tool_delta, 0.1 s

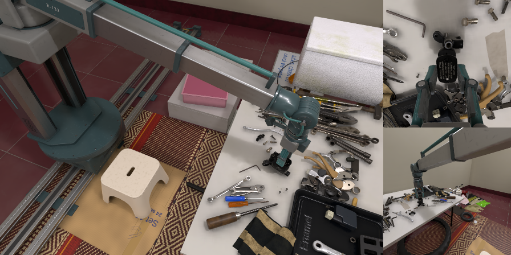R 316 772 508, 0 100 0, 70 0 72, 35. Camera 850, -1 77 64, 100 1 0

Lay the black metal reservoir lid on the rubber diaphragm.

R500500504500500500490
